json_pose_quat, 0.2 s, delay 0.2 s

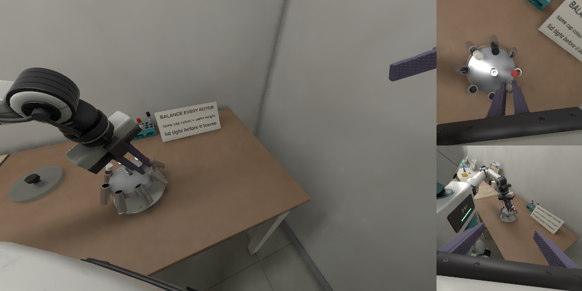R 370 -179 415, -4 87 -48, 100 0 -8, 128. L 354 306 131, 28 -3 -96, 91 -30 27, 15. Base. Camera 150 21 474, 70 18 -69, 25 -97 0
{"right": {"position": [0.370, -0.179, 0.415], "rotation": [0.384, -0.625, -0.593, -0.334], "gripper": 0.128}, "left": {"position": [0.354, 0.306, 0.131], "rotation": [0.093, 0.800, 0.583, 0.105], "gripper": 0.015}, "base": [0.000, 0.000, 0.000]}

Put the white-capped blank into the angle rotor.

{"right": {"position": [0.369, -0.179, 0.415]}, "left": {"position": [0.354, 0.306, 0.132], "rotation": [0.093, 0.801, 0.583, 0.105], "gripper": 0.027}}
